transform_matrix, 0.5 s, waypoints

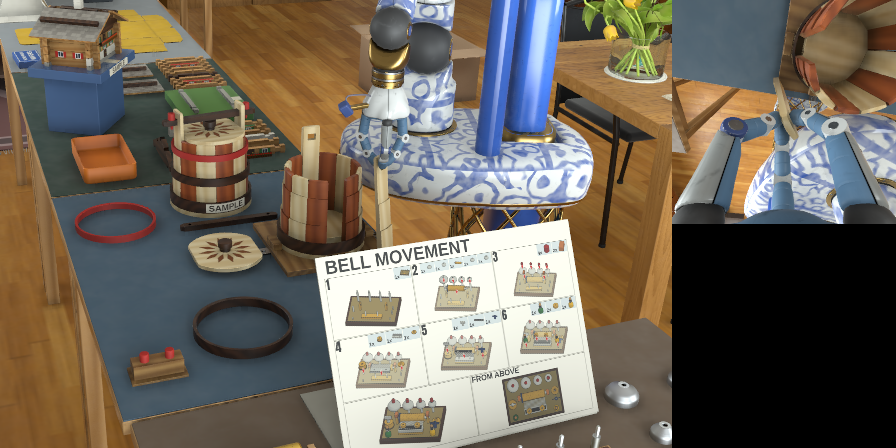R 163 266 213, 0 1 -100, 0 -100 -1, 6, tips 0 -9 145, 12 8 147, -9 2 144. Base. Camera 341 1925 899, -5 -89 -44, -100 4 4
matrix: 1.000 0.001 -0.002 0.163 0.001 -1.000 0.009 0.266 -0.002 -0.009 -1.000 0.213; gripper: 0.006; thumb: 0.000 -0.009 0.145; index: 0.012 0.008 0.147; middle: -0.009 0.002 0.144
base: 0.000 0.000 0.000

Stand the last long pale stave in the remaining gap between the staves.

matrix: 0.938 0.346 -0.006 0.159 0.346 -0.938 0.000 0.279 -0.006 -0.002 -1.000 0.226; gripper: 0.000; thumb: 0.000 -0.002 0.142; index: -0.001 -0.005 0.137; middle: 0.000 0.007 0.141
